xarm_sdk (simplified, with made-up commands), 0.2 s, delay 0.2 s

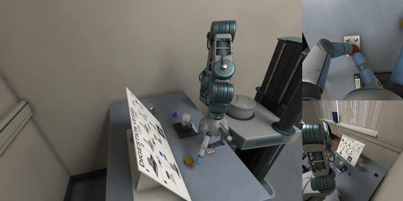R 318 193 38, 0 0 -100, 71 -70 0, 7, tips 0 -13 158, 124 0 138, 0 13 158, -124 0 138. Base. Camera 588 607 572, -5 -84 -54, -99 11 -7
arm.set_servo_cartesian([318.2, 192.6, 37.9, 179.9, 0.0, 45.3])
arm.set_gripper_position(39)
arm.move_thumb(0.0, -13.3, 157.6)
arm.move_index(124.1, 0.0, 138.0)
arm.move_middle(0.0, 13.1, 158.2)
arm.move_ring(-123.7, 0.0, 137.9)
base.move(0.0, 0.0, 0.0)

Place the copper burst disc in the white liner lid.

arm.set_servo_cartesian([318.9, 191.1, 50.7, 180.8, -4.4, 43.8])
arm.set_gripper_position(0)
arm.move_thumb(0.0, -10.3, 154.9)
arm.move_index(112.8, 0.0, 146.6)
arm.move_middle(0.0, 6.6, 153.8)
arm.move_ring(-114.9, 0.0, 145.4)
base.move(0.2, 0.0, 0.0)
